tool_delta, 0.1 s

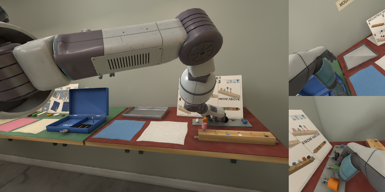R 394 383 894, 21 76 61, 94 0 -34, 9, tips 22 38 153, 23 79 155, 9 54 93. L -255 59 1028, 0 100 0, -32 0 -95, 119, tips 22 14 152, 30 -130 154, 6 -130 154. Base. Camera 412, -2 21 98, 100 9 0

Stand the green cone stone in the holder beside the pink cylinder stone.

R500500501500500500491t501506498i501492498m500500496 L500500500 B500500500
